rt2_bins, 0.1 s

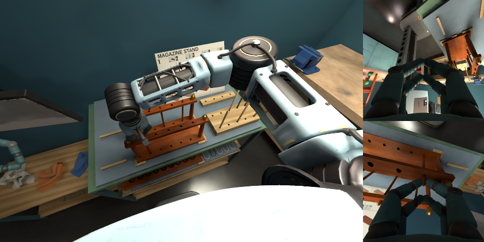R 404 70 1023, 22 7 -97, -32 95 -1, 4, tips 19 -10 131, 19 11 131, -19 5 130, -19 -6 130. L 347 383 1103, -30 -53 -79, 87 -50 0, 0, tips 19 8 130, 19 -5 130, -19 -7 131, -19 6 130. Base. Head -16 57. Camera 121 -17 1472, 53 -16 -84, -28 -96 0

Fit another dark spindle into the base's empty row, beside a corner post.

0 128 128 126 128 128 128 255 128 128 128 128 128 128 128 128 128 128 128 128 128 128 128 128 128 128 255 128 128 128 128 128 128 128 128 128 128 128 128 128 128 128 128 128
